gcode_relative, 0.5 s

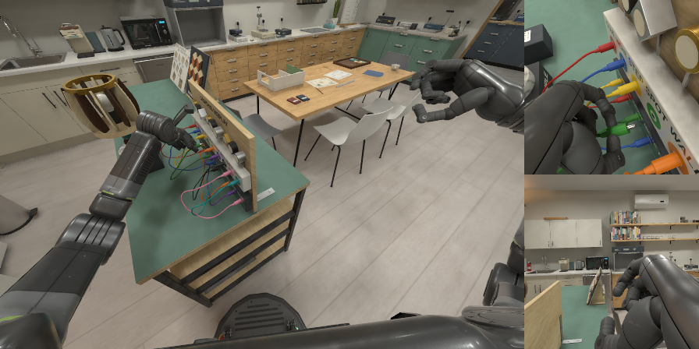R 385 -331 451, 38 79 -48, 79 0 62, 16, tips 17 25 107, 17 68 108, 7 43 74, -10 40 66, -21 39 60. L 644 199 161, 12 -40 -91, -88 -47 9, 1, tips 18 -34 106, 22 -55 108, 6 -46 62, -11 -44 56, -23 -42 51. Base. Head -6 47. Camera 72 -9 604, 68 -7 -73, -10 -100 0

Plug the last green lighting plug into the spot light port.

T1 G91 G1 X-0.3 Y0.4 Z0.2
T2 G91 G1 X7.9 Y-7.0 Z-5.4 A2.4 B1.0 C2.5 S0.0
T2 M100 (thumb) 1.6 -0.4 -0.5
T2 M100 (middle) 0.0 0.5 1.6
